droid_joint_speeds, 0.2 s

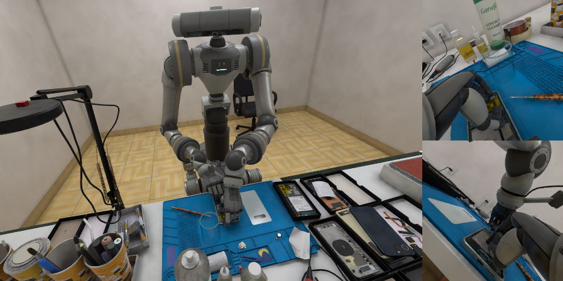R joints 6 16 -20 105 -19 -16 32, 563 -101 15, 61 17 -78, 75 19 63, 0, tips 17 37 68, 14 41 105, 5 36 63, -8 34 56, -19 33 50. L joints 50 0 -53 71 11 -56 58, 637 -126 6, -3 -35 -94, -100 4 2, 15, tips 14 -20 90, 14 -58 90, 5 -36 63, -8 -34 55, -18 -33 50. Torso joints 216. Camera 1055 -221 555, -86 15 -49, 21 98 -6

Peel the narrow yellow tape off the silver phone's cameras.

[0.00, 0.00, 0.00, 0.00, 0.00, 0.00, 0.00, 1.00, 0.000, 0.000, 0.000, 0.000, 0.000, 0.000, 0.000, 0.000, 0.000, 0.000, 0.000, 0.000, 0.000, 0.000, 0.000, 0.00, 0.00, 0.00, 0.00, 0.00, 0.00, 0.00, 0.82, 0.002, -0.012, 0.000, 0.003, 0.006, 0.000, 0.000, 0.000, 0.000, 0.000, 0.000, 0.000, 0.000, 0.000, 0.000, 0.000]
